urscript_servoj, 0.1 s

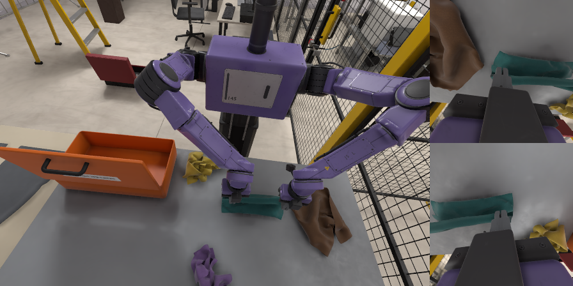R joints 114 5 47 99 -50 -58 83, 437 -6 936, 0 0 -100, 13 -99 0, 2. L joints 123 37 34 117 -64 -57 78, 430 195 936, 0 0 -100, 0 -100 0, 2. Torso joints 836. Base. Camera 748 -62 1657, -62 -5 -78, -14 99 4
servoj([1.9963, 0.0941, 0.8195, 1.7294, -0.8808, -1.0052, 1.4470]) # right
rq_move(250) # right
servoj([2.1400, 0.6506, 0.5875, 2.0423, -1.1139, -0.9931, 1.3539]) # left
rq_move(251) # left
set_torso([0.836])
set_base([0.000, 0.000, 0.0000])

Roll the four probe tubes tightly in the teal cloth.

servoj([2.0602, 0.1001, 0.8261, 1.8351, -0.8851, -0.9836, 1.5088]) # right
rq_move(255) # right
servoj([2.2085, 0.6919, 0.5649, 2.1537, -1.1393, -1.0115, 1.4186]) # left
rq_move(253) # left
set_base([0.000, 0.000, -0.0002])
